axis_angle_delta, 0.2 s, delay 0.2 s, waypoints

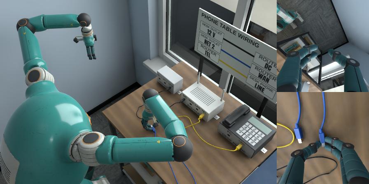R 424 -174 19, 1 1 -100, -94 33 -1, 7, tips 0 -12 145, 12 12 146, -12 11 146. L 438 364 134, 0 -1 -100, 56 83 -1, 28, tips 0 23 146, 12 -22 147, -12 -22 146. Base. Camera -48 -783 1175, 37 54 -76, 78 -62 -7

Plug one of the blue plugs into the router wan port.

right position: 0.0 0.0 0.1; rotation: 0.40 0.88 0.25 0.1; gripper: 0.9; thumb: 0.0 -0.2 0.0; index: 0.0 0.2 0.0; middle: 0.0 0.2 0.0
left position: 0.0 0.0 0.0; thumb: 0.0 0.1 0.0; index: 0.0 -0.1 0.0; middle: 0.0 0.0 0.0
base: 0.0 -0.1 0.0
